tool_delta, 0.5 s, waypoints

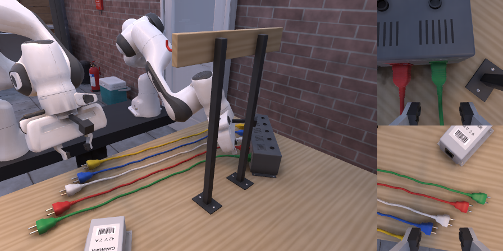R -286 364 567, 24 95 -19, -62 0 -79, 48. L 180 457 771, 46 88 -8, -19 0 -98, 49. Camera 535, 2 44 90, 100 -4 0

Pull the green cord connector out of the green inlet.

R500500500500500500500 L508498551499516500500
